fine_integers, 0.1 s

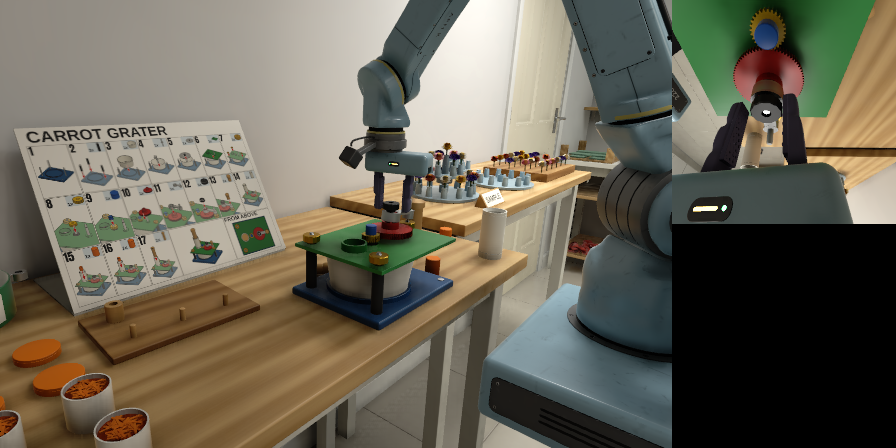R 440 72 150, 1 0 -100, 97 24 1, 37. Camera -3 691 328, 64 -72 -28, -75 -67 2
43988,7238,15020,19260,24695,31,3690

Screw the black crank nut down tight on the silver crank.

43541,7956,15017,12588,28783,21,3690
